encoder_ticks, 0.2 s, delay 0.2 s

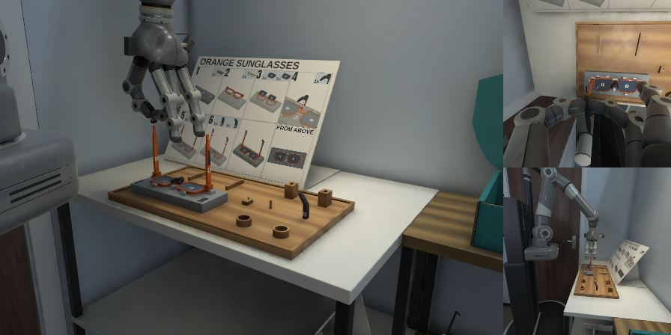R joints -27 5 -38 130 1 53 73, 445 -24 161, 4 13 -99, -31 -94 -13, 1, tips 0 -14 157, 30 95 176, 0 10 159, -30 94 176. Torso joints 733. Camera -272 -459 305, 91 29 -29, 31 -95 1
1737,2110,1619,3527,2063,2652,2879,1,0,-14,157,30,95,176,0,10,159,-30,94,176,733

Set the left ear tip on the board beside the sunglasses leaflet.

1674,2057,1635,3582,1922,2525,3125,0,0,8,142,30,94,176,0,-23,133,-30,94,176,733
